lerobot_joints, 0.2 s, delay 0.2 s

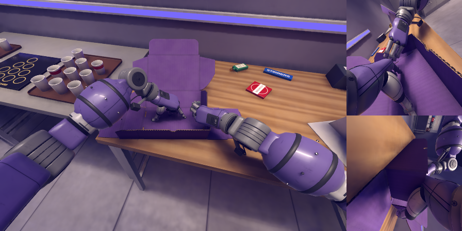R joints 55 47 -49 111 15 -27 -37, 576 -122 46, 89 -11 -44, 13 99 0, 37, tips 15 20 125, 21 73 125, 4 72 125, -12 73 122. L joints 79 20 -49 75 73 -71 -50, 564 15 10, 5 -1 -100, -12 99 -2, 79, tips 15 19 119, 15 -108 123, 6 -44 74, -10 -40 66. Torso joints 379. Base. Head 0 49. Camera 178 1 474, 65 0 -76, 0 -100 0
{"right_j1.pos": 54.9, "right_j2.pos": 46.7, "right_j3.pos": -48.8, "right_j4.pos": 111.4, "right_j5.pos": 15.1, "right_j6.pos": -26.9, "right_j7.pos": -37.1, "right_grip.pos": 39, "right_thumb_x.pos": 15.1, "right_thumb_y.pos": 20.1, "right_thumb_z.pos": 124.5, "right_index_x.pos": 20.8, "right_index_y.pos": 72.7, "right_index_z.pos": 125.0, "right_middle_x.pos": 4.4, "right_middle_y.pos": 72.2, "right_middle_z.pos": 124.8, "right_ring_x.pos": -12.3, "right_ring_y.pos": 73.4, "right_ring_z.pos": 121.6, "left_j1.pos": 79.2, "left_j2.pos": 19.8, "left_j3.pos": -48.6, "left_j4.pos": 74.6, "left_j5.pos": 72.8, "left_j6.pos": -71.2, "left_j7.pos": -49.8, "left_grip.pos": 83, "left_thumb_x.pos": 14.9, "left_thumb_y.pos": 18.7, "left_thumb_z.pos": 118.7, "left_index_x.pos": 15.0, "left_index_y.pos": -107.5, "left_index_z.pos": 122.9, "left_middle_x.pos": 6.1, "left_middle_y.pos": -43.6, "left_middle_z.pos": 74.3, "left_ring_x.pos": -10.0, "left_ring_y.pos": -40.2, "left_ring_z.pos": 66.2, "t1.pos": 378.6, "forward.pos": 0.0, "left.pos": 0.0, "turn_left.pos": 0.0, "pan.pos": 0.1, "tilt.pos": 49.3}

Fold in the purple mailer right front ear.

{"right_j1.pos": 55.6, "right_j2.pos": 46.3, "right_j3.pos": -49.2, "right_j4.pos": 110.1, "right_j5.pos": 15.3, "right_j6.pos": -26.0, "right_j7.pos": -37.6, "right_grip.pos": 38, "right_thumb_x.pos": 15.1, "right_thumb_y.pos": 20.6, "right_thumb_z.pos": 124.5, "right_index_x.pos": 20.7, "right_index_y.pos": 72.9, "right_index_z.pos": 125.1, "right_middle_x.pos": 4.3, "right_middle_y.pos": 71.5, "right_middle_z.pos": 124.2, "right_ring_x.pos": -12.3, "right_ring_y.pos": 72.9, "right_ring_z.pos": 121.6, "left_j1.pos": 78.9, "left_j2.pos": 19.2, "left_j3.pos": -49.4, "left_j4.pos": 73.2, "left_j5.pos": 72.2, "left_j6.pos": -71.2, "left_j7.pos": -50.2, "left_grip.pos": 81, "left_thumb_x.pos": 17.5, "left_thumb_y.pos": 16.6, "left_thumb_z.pos": 119.5, "left_index_x.pos": 17.9, "left_index_y.pos": -110.1, "left_index_z.pos": 121.7, "left_middle_x.pos": 6.1, "left_middle_y.pos": -43.5, "left_middle_z.pos": 74.5, "left_ring_x.pos": -10.0, "left_ring_y.pos": -40.2, "left_ring_z.pos": 65.5, "t1.pos": 378.2, "forward.pos": 0.1, "left.pos": 0.0, "turn_left.pos": 0.0, "pan.pos": 0.2, "tilt.pos": 49.3}
